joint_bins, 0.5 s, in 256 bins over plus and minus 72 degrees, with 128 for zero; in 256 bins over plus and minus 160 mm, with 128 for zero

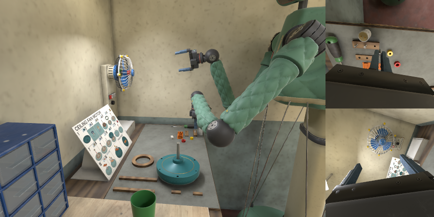R joints 19 -7 -28 134 -21 -76 78, 701 1 1346, 98 11 -17, -10 -42 -90, 110. L joints 40 26 -71 111 46 -98 76, 577 -17 909, 0 0 -100, -5 100 0, 8. Torso joints 901. Base. Camera 402 1270 1403, 30 -92 -27, -95 -31 0

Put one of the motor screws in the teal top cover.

128 128 128 128 128 128 128 255 119 146 139 140 129 128 147 0 128 128 128 128
